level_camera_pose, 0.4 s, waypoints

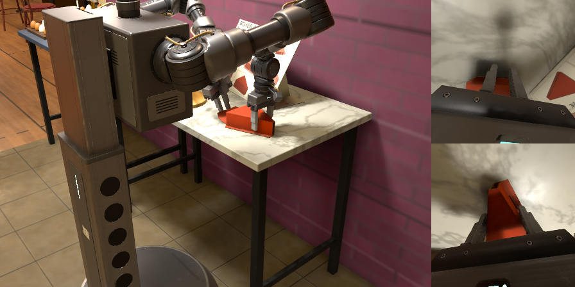R 150 670 1441, -2 100 1, -76 -1 -65, 61. L 22 674 1593, 28 95 14, 69 -30 67, 24. Base. Camera 1497, -1 46 89, 100 2 0
R538668610498600501424499435061 L506668648528595514569470567024 B500500500

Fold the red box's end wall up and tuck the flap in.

R537668611498600502424500435056 L506666648538591519557461573038
